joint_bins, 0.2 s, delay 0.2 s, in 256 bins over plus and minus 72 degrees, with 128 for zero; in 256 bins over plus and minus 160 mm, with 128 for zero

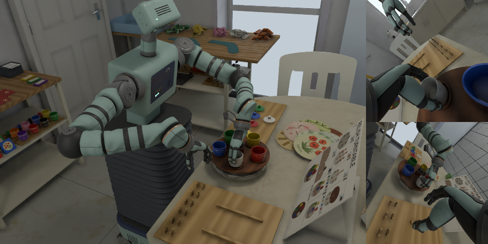R joints 26 90 -14 122 123 -66 -6, 420 -287 941, 0 0 -100, 51 86 0, 52, tips 13 7 105, 20 72 105, 5 72 105. L joints 73 22 -59 85 93 -72 6, 482 -100 851, 0 0 -100, -12 99 0, 48, tips 12 -3 105, 20 -63 106, 6 -64 105. Torso joints 203. Base. Camera 819 -1021 1637, -44 72 -53, 87 48 -7

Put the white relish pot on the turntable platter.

128 128 128 128 128 128 128 164 128 128 128 128 128 128 128 128 128 128 128 128 127 128 128 127 105 128 128 128 128 128 128 128 128 128 128 128 128 128
